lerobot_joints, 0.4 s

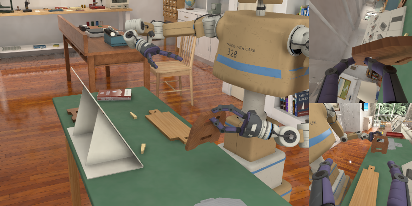R joints 76 54 -62 92 -60 53 141, 385 -157 269, -18 94 -29, 98 17 -5, 126, tips 0 -74 146, 0 74 147. L joints 5 20 17 98 -52 20 40, 484 243 189, 70 -67 24, -1 -34 -94, 15, tips 0 14 145, 0 -17 146. Torso joints 504. Base. Camera 1209 990 615, -52 -78 -35, -83 55 0
{"right_j1.pos": 75.9, "right_j2.pos": 53.8, "right_j3.pos": -62.2, "right_j4.pos": 92.1, "right_j5.pos": -59.8, "right_j6.pos": 53.3, "right_j7.pos": 140.8, "right_grip.pos": 100, "right_thumb_x.pos": 0.0, "right_thumb_y.pos": -74.5, "right_thumb_z.pos": 146.1, "right_index_x.pos": 0.0, "right_index_y.pos": 73.7, "right_index_z.pos": 146.7, "left_j1.pos": 4.7, "left_j2.pos": 20.3, "left_j3.pos": 16.6, "left_j4.pos": 97.8, "left_j5.pos": -52.2, "left_j6.pos": 19.8, "left_j7.pos": 39.8, "left_grip.pos": 12, "left_thumb_x.pos": 0.0, "left_thumb_y.pos": 13.9, "left_thumb_z.pos": 145.4, "left_index_x.pos": 0.0, "left_index_y.pos": -17.5, "left_index_z.pos": 145.8, "t1.pos": 504.3, "forward.pos": 0.0, "left.pos": 0.0, "turn_left.pos": 0.0}

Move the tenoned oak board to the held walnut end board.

{"right_j1.pos": 65.4, "right_j2.pos": 53.4, "right_j3.pos": -62.5, "right_j4.pos": 99.1, "right_j5.pos": -53.2, "right_j6.pos": 34.2, "right_j7.pos": 142.2, "right_grip.pos": 100, "right_thumb_x.pos": 0.0, "right_thumb_y.pos": -74.4, "right_thumb_z.pos": 146.1, "right_index_x.pos": 0.0, "right_index_y.pos": 73.6, "right_index_z.pos": 146.8, "left_j1.pos": 3.5, "left_j2.pos": 20.3, "left_j3.pos": 16.1, "left_j4.pos": 95.4, "left_j5.pos": -51.8, "left_j6.pos": 22.0, "left_j7.pos": 37.0, "left_grip.pos": 0, "left_thumb_x.pos": 0.0, "left_thumb_y.pos": -14.8, "left_thumb_z.pos": 128.5, "left_index_x.pos": 0.0, "left_index_y.pos": 25.4, "left_index_z.pos": 117.9, "t1.pos": 504.3, "forward.pos": 0.0, "left.pos": -0.1, "turn_left.pos": 0.0}
